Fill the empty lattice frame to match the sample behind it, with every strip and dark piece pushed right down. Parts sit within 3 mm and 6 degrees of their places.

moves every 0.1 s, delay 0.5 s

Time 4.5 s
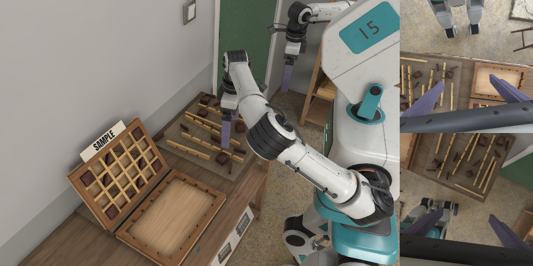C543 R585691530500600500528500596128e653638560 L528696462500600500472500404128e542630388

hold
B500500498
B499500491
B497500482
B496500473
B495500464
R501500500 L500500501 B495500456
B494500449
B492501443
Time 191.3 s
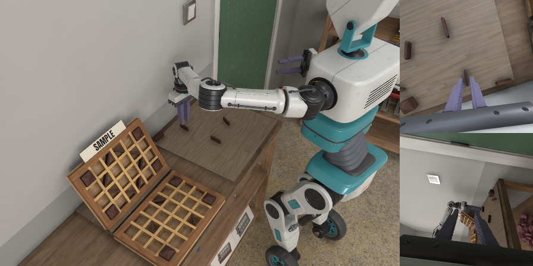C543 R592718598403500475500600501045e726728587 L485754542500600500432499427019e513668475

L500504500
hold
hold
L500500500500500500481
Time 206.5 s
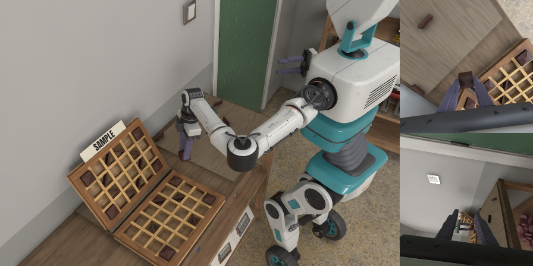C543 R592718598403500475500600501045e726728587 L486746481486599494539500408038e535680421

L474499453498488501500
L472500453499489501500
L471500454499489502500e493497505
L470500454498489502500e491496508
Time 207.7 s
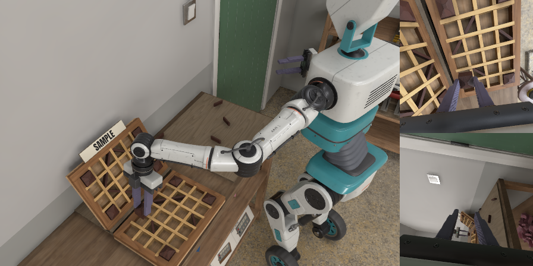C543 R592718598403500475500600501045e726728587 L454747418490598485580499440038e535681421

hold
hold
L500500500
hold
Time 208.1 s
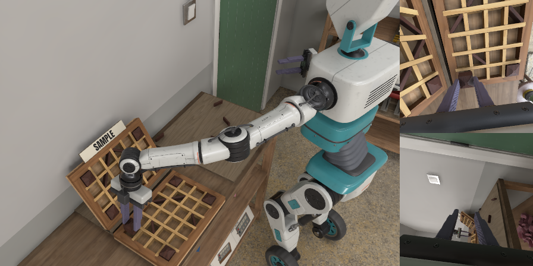C543 R591718598403500475500600501045e726728587 L447752408490598482584499446038e528675429

L500502500
L500505500
L500505500
L500504500
L500503501
L500502501
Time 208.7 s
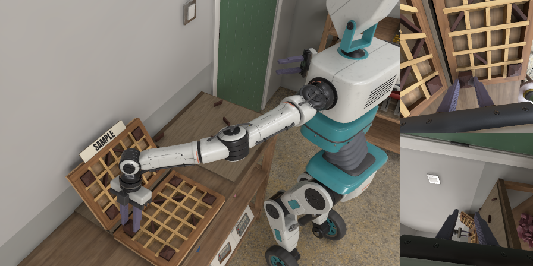C543 R592718598403500475500600501045e726728587 L446752408489598482585500447038e528675429

L500502500
L501502499
L501503499
L501505500
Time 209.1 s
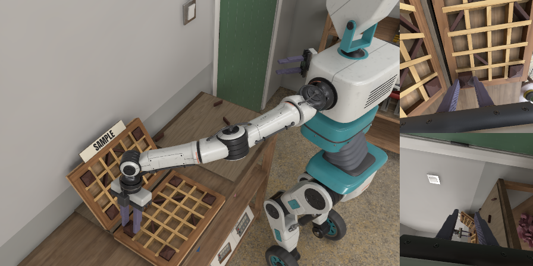C543 R592718598403500475500600501045e726728587 L447754408489598482585500447038e527675430

L500506500
L500505500
L501505500
L501505500
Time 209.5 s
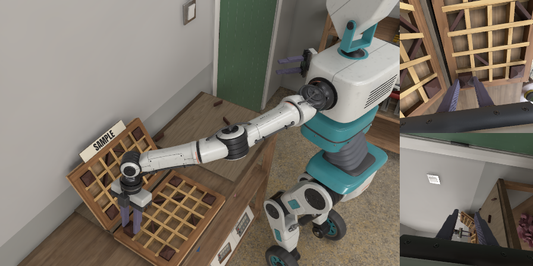C543 R591718598403500475500600501045e726728587 L446755408489598482584500446038e527675430

L501505500
L500503500
hold
L501503500
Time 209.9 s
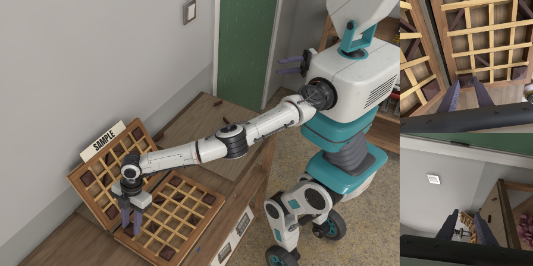C543 R591718598403500475500600501045e726728587 L446758408489598482585500447038e527675431

hold
hold
L501503500500500500510
L501502500
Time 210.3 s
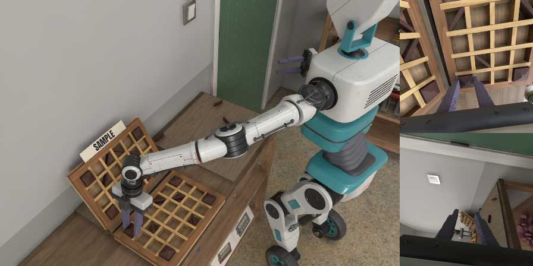C543 R592718598403500475500600501045e726728587 L446759408489598482584500447038e526675431

L500500500
hold
hold
hold
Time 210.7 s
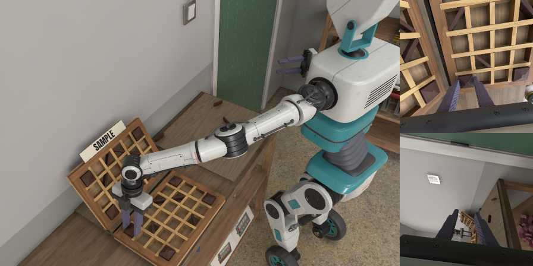C543 R592718598403500475500600501045e726728587 L446759408489598482585500447038e526675431

L500500500
hold
hold
L500490500
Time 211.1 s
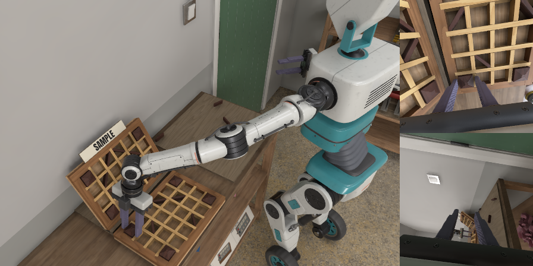C543 R591718598403500475500600500045e726728587 L446759408489598482585500447048e527676431

L503481502501500499500
L513482508
L524488515502501501500e528513465
L532492521502501502500
L539495527503501501471
L541498533504501501500
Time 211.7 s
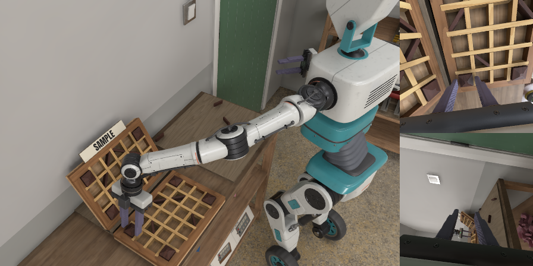C543 R591718598403500475500600501045e726728587 L447756409489598482584500446048e527676430

L541500536504501501500e532513479
L540501539504501501500e525511485
L538501542505501500500e521509489
L534501545506501500500e515506493
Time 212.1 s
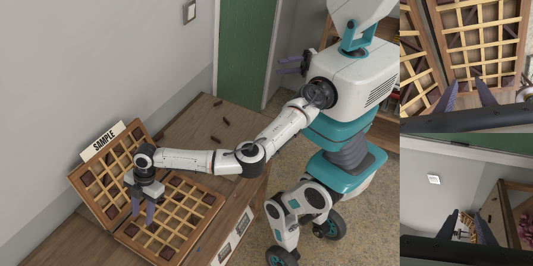C543 R592718597403500475500600501045e726728587 L458751416487598485584503446048e539680418

L530502547506501500500e509505496
L525502550506502501500e500503501
L520501553506502501500e495502503
L514501555506502501500e486498507
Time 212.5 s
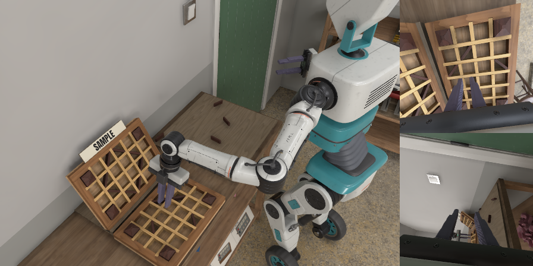C543 R592718597403500475500600501045e726728587 L474750432483598490583508444019e553686408

L507501555506502501500e478495512
L500500555506501501500e472493517
L494500555506501502500e469489520
L488500554505502502500e466485524
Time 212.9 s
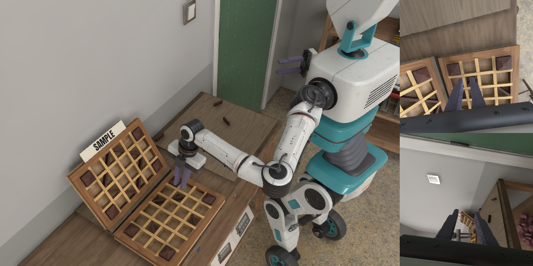C543 R592718598403500475500600501045e726728587 L486751453481598498581515444019e557688406

L483500552505502502500
L478499551505501502500
L476500549505501502500
L472500547505502502500
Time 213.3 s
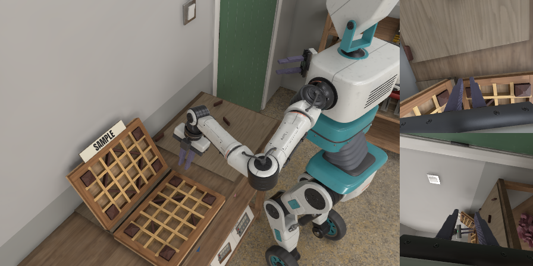C543 R592718598403500475500600501045e726728587 L487750477478597506580521444019e548686411

L469501545504502502500
L470503541504501502500e479483540
L472505535504501502500
L477506525
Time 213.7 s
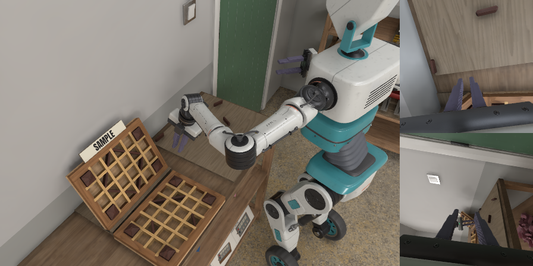C543 R592718597403500475500600501045e726728587 L479750500476596513578527444019e532678423

L486510515
L493507507501500501500e497506507
L497503502
hold
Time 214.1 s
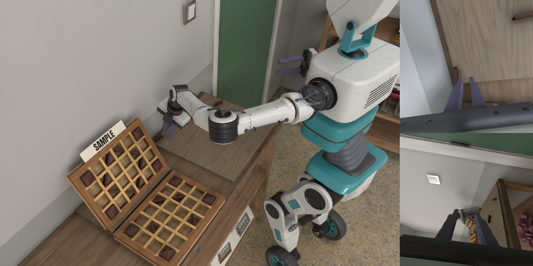C543 R591718598403500475500600501045e726728587 L466751518474595518576532444019e521670441

hold
L500501500
L498506501
L496512502
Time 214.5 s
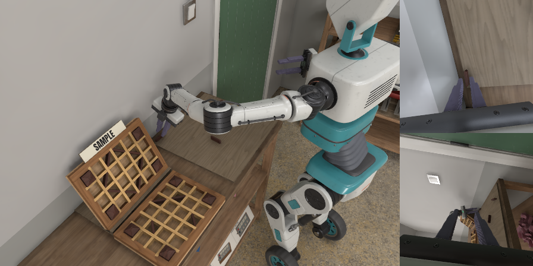C543 R592718598403500475500600500045e726728587 L461755524473594520576533444019e517669450

L496515503
L496515503
L497511502
L498507502
hold
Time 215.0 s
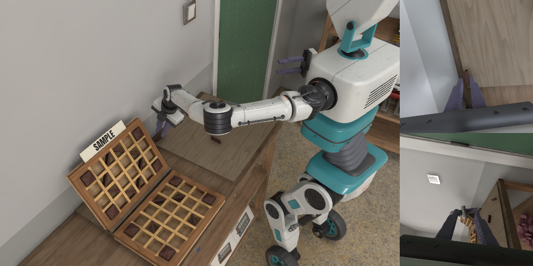C543 R592718597403500475500600501045e726728587 L460756524473594520576534444019e517670450

L500501500
L500500500500500500481
hold
hold
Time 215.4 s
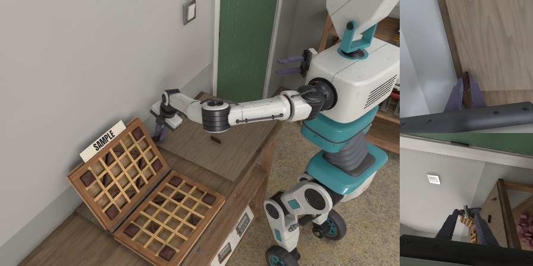C543 R591718598403500475500600501045e726728587 L459762526473594520576534444019e516672453

hold
hold
hold
hold
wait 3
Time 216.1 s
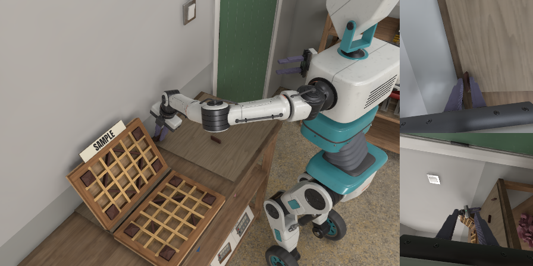C543 R592718598403500475500600501045e726728587 L458762526473594520576534444019e516672454

L500490499
L502480498
L509474491500498499500
L518473482500495497500
L526479470500493496500
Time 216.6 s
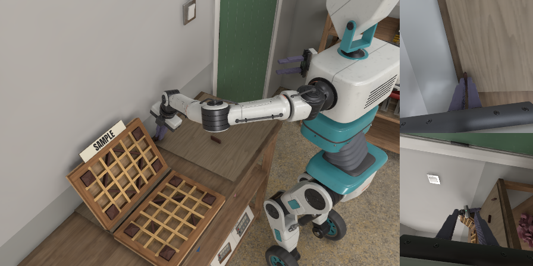C543 R592718598403500475500600501045e726728587 L458762526473594520576534444008e516672454

L531488462500491495500
L531494457500490494500
L529497455499489494500
L526500452499488493500
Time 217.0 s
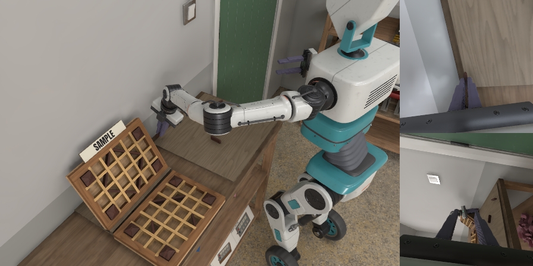C543 R592718598403500475500600500045e726728587 L461754523473594520577533446008e517670450

L522501450499488493500
L517501448498487493500e529517471
L511501447498486493500e527516476
L504502447498486493500e524513481
